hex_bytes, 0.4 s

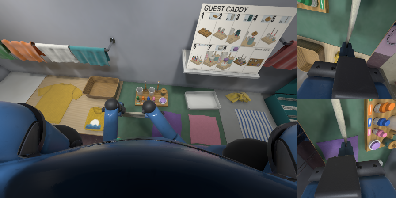R 5 731 262, 1 99 17, 7 -17 98, 4. L -206 732 276, 1 98 17, -8 17 -98, 4. Base. Camera 901, 0 88 47, 100 0 0

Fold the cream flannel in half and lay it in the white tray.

79484F7C579F80A7F8FFF8647BD7C285B7F47F2FBF800800800
